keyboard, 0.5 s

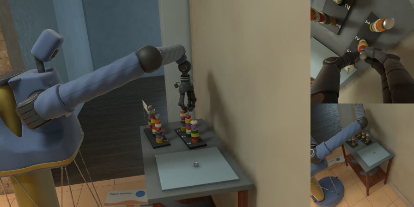R 149 534 1499, 1 100 -1, 70 0 71, 13, tips 0 -19 176, 15 17 178, -15 17 178. Base. Camera 736, -3 31 95, 100 9 0

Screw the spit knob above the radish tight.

> a1 w2 e32 x13
